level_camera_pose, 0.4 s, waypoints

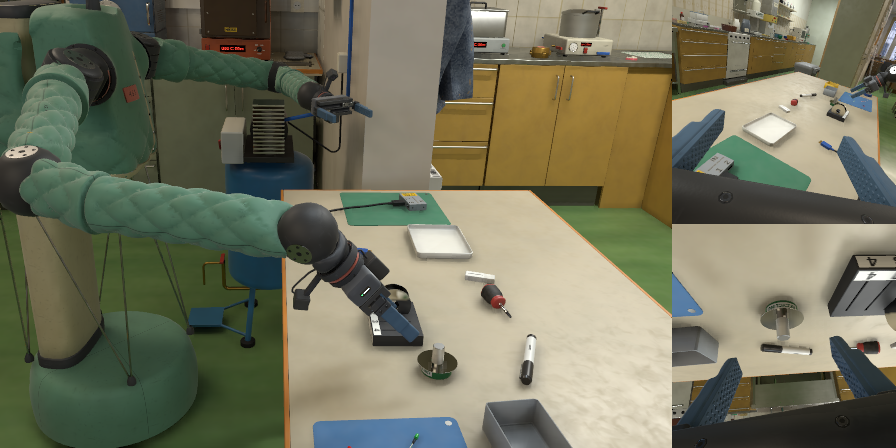R 113 499 831, 68 72 12, -26 9 96, 86. L 53 366 1668, 54 7 -84, -84 2 -54, 110. Camera 602, 1 38 92, 100 -3 0
R528625458568572512474509596086 L513592667554507416416502446110

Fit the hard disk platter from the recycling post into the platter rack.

R535633458568572514481500598086
